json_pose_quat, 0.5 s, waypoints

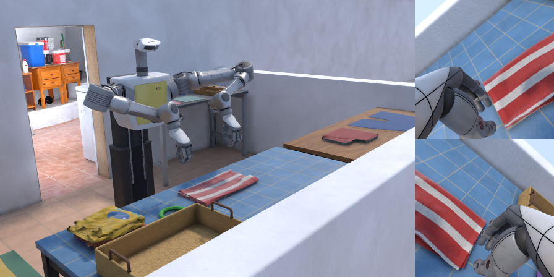R 516 -135 183, -20 -1 -98, 98 0 -20, 24, tips 15 30 134, 24 71 136, 7 71 135, -11 71 132. L 514 193 184, -21 -1 -98, -98 0 21, 24, tips 15 -30 134, 25 -71 135, 7 -71 135, -11 -71 131. Base. Camera 1906 -1326 810, -69 67 -28, 71 71 -3
{"right": {"position": [0.516, -0.135, 0.183], "rotation": [0.071, -0.702, -0.705, 0.075], "gripper": 0.024, "thumb": [0.015, 0.030, 0.134], "index": [0.024, 0.071, 0.136], "middle": [0.007, 0.071, 0.135], "ring": [-0.011, 0.071, 0.132]}, "left": {"position": [0.514, 0.193, 0.184], "rotation": [0.077, 0.704, -0.702, -0.072], "gripper": 0.024, "thumb": [0.015, -0.030, 0.134], "index": [0.025, -0.071, 0.135], "middle": [0.007, -0.071, 0.135], "ring": [-0.011, -0.071, 0.131]}, "base": [0.000, 0.000, 0.000]}

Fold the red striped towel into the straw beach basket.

{"right": {"position": [0.512, -0.126, 0.141], "rotation": [-0.010, -0.706, -0.708, -0.006], "gripper": 0.048, "thumb": [0.013, 0.017, 0.134], "index": [0.024, 0.084, 0.136], "middle": [0.007, 0.084, 0.135], "ring": [-0.011, 0.085, 0.132]}, "left": {"position": [0.511, 0.185, 0.141], "rotation": [-0.010, 0.708, -0.706, 0.008], "gripper": 0.048, "thumb": [0.013, -0.017, 0.134], "index": [0.025, -0.084, 0.135], "middle": [0.007, -0.084, 0.135], "ring": [-0.011, -0.085, 0.131]}}
